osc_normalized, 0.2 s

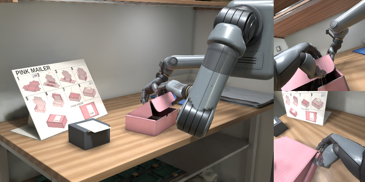R 525 -157 871, -38 56 -74, 92 15 -36, 32, tips 17 22 124, 26 71 125, 6 70 124, -15 71 121. L 404 -89 935, 58 -43 -69, -75 4 -66, 47, tips 16 -12 124, 26 -74 124, 6 -77 124, -15 -77 121. Base. Camera -160 1202 1292, 48 -85 -23, -87 -49 1

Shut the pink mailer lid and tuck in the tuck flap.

[0.000, 0.000, 0.000, 0.000, 0.000, 0.000, 0.63, 0.000, 0.000, 0.000, 0.000, 0.000, 0.000, 0.000, 0.000, 0.000, 0.000, 0.000, 0.000, 0.001, -0.003, 0.001, 0.002, 0.011, -0.009, 0.35, 0.000, -0.045, -0.006, -0.006, 0.036, -0.002, 0.000, 0.032, -0.005, 0.000, 0.000, 0.000, 0.000, 0.000, 0.000]
